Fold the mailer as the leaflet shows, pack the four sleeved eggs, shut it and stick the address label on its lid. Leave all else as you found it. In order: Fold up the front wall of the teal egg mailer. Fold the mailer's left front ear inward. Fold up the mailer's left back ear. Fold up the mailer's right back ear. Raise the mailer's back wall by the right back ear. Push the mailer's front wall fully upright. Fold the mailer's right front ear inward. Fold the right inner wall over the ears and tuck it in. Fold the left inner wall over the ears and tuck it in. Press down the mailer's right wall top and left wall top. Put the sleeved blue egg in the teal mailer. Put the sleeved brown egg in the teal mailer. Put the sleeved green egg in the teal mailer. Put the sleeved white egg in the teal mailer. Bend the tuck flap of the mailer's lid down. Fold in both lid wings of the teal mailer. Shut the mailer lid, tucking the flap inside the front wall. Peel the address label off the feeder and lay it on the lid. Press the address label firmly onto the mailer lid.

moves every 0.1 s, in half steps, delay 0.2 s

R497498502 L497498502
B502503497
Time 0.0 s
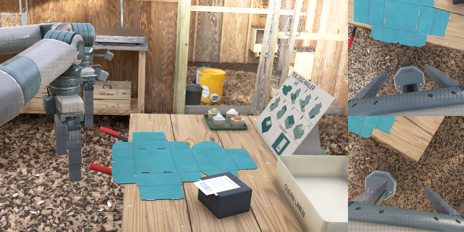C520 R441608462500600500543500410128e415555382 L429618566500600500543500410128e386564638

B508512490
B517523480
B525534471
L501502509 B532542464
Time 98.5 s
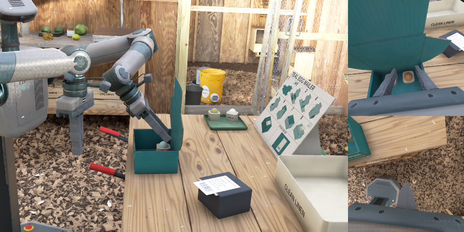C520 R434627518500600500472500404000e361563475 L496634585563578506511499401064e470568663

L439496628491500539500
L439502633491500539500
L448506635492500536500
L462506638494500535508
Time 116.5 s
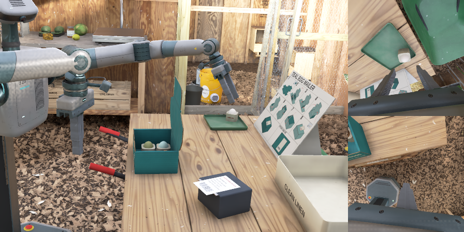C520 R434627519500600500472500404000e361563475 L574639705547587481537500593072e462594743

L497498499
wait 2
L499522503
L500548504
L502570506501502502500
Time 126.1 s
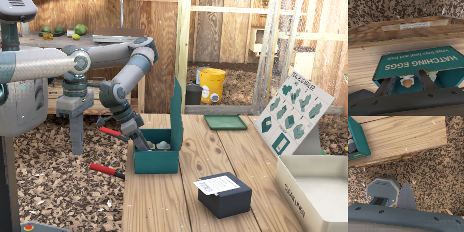C520 R434627518500600500472500404000e361563475 L485659580549587506488500599064e471578655

hold
R510476508500506500500 L498474504
R523454514503514501500 L498450504
R552442526506526501500 L499424503
R575444536508536502540 L499412503
R593452543509542504500e585458553 L498406501
R601456547510544505500e591460558 L498406501500502500500
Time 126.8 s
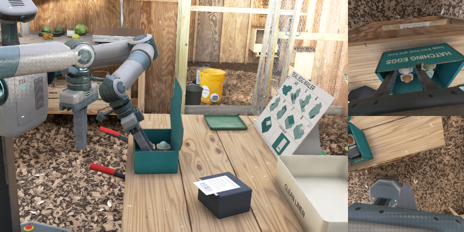C520 R439620521500600502463502407000e367558479 L484651580549587506488500599064e469572657

R604460548510546505500e591466561 L496408498500512500500
R604462548512546504500e592474563 L497408495499522498500
R604464548512546504500 L498412489500534500500
R604464548510546505500 L498416485502540499500
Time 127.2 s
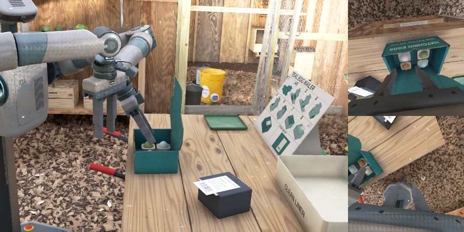C520 R457613528497600509440505420040e382551490 L484635580549587505492500600064e467563660

R605466547511544507500 L495418482502546499500
R605466547511544507500 L494418480503548498496
R607470546513544509500 L495418482503548498500
R607472546513544509500e602510594 L495418482503546498500e493472526
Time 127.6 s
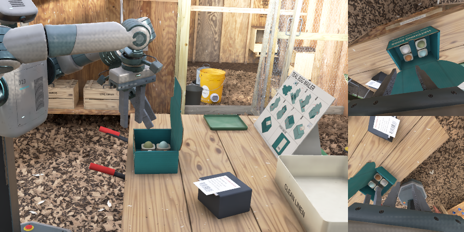C520 R475607536496599517421507440040e398550502 L484621577550587493515499599064e466558665

R605480547512544511500 L498418485503546498496
R605488550512544511500 L501418487503546498500
R599504551512542511500 L505420492504546500496
R589520551511540510500 L511424495504544500500
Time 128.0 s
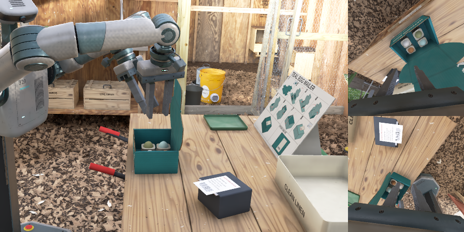C520 R493603543495597525407505463040e415552518 L484607573547586482542496591056e464553670

R565540539508532509500 L518426503504544500496
R539550528506522506500 L524428508505546497500
R516542514502512503500 L535434514505548497496
R503524505501506502500 L544442517503548498500
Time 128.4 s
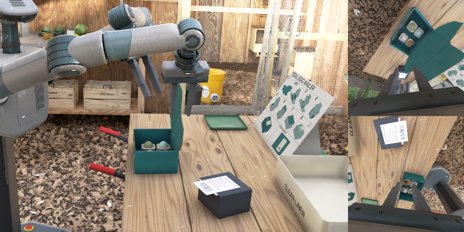C520 R508607551495594533401500484040e428562532 L486594573541587473565493576048e464551675

L554456518504548500496
L563468517504546500500
L569482511504546500496
L571492507503546501500
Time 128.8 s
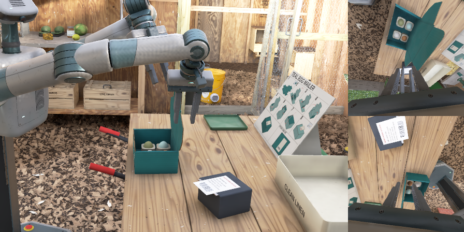C520 R510611552495594534401499488040e429564532 L494585575533588465583491555040e466554679

L569500504503548501496
L567506505502546499500
L556512503500540500496
L542518502500530500500
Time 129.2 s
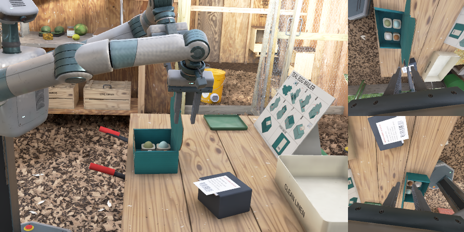C520 R510612552495594534401499488040e429563532 L507584576521589459595491529032e469559677

L524516501500520500496
hold
L501500502499502498496
hold
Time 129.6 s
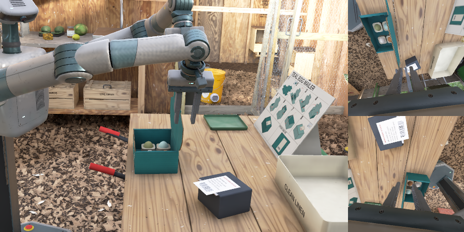C520 R510612552495594534401499488040e429563532 L514587577513589456599492512024e470563675

L497498502500500500496
hold
L498498501500500500496
hold
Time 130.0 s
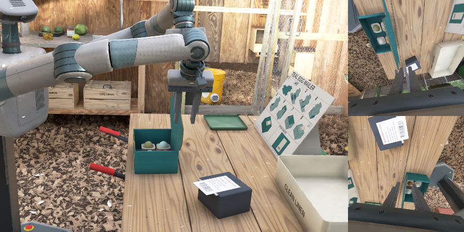C520 R510611552495594534401499488040e429563532 L514587577513589456599491512016e470563675

L498498501500500500497
R494498502
R493498500 L496498500500500500497
R493500500
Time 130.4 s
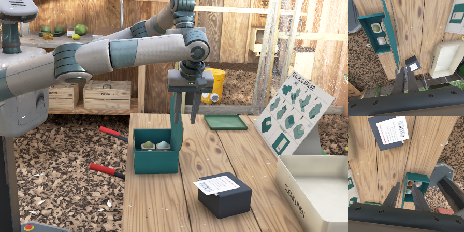C520 R510612552495594534401499488040e429563532 L514587577513589456599492512009e470563675

L497498502500500500497
hold
hold
hold
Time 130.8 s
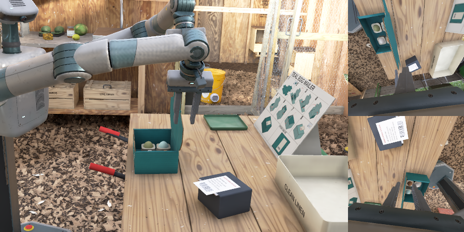C520 R509612552495594534401499488040e428563531 L514587577513589456599492512000e470563675

R494522509501502497500
R490548518501504494500 L497500499
R488564522 L494514499
R491562523501504497472 L493530497
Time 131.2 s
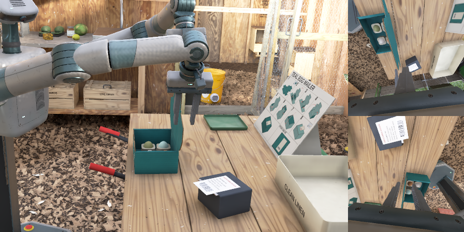C520 R509615553496594534401500489040e427563527 L514587577512589456599492511000e470563675

R495542518 L492544498
R496522512500502500460 L490546499499500498500
R497506507500500500500 L470532498
R497498502 L447514495500500496500
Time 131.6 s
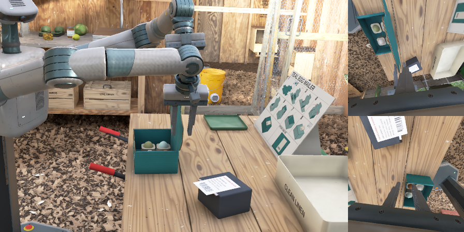C520 R508624556498594534400501491040e425565522 L513593576513589456599491512000e472567677

L429506493501500494500
L425510493501500494500
L427524494501500494500
L430540494501500494500
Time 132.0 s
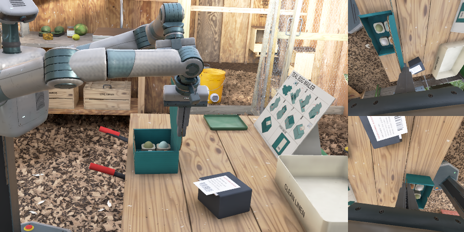C520 R508624556498594534400501490003e425565522 L504596575516588456599488512000e472567681

L443554496
L456564497502502496500
L471564499502502496500
L484558501
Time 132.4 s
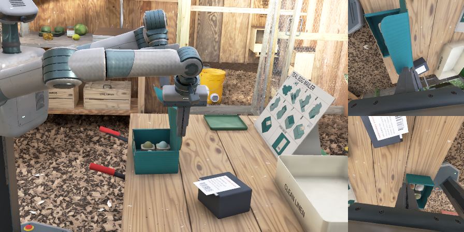C520 R508624556498594534401502489003e424565522 L495604574520588457598484512000e473569684

L493538500
hold
hold
L497500502
